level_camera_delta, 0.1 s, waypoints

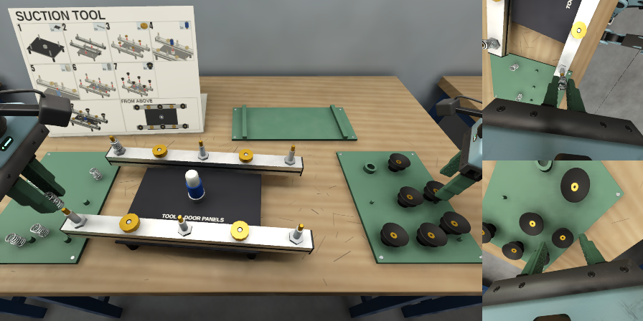R 407 366 254, 0 100 0, 60 0 80, 60. L -271 275 164, 0 100 0, 7 0 -100, 15. Base. Head 0 50. Camera 1282, 0 76 65, 100 0 0

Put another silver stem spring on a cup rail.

R500499500500501500500 L500526501501500500485 B500500500 E500502
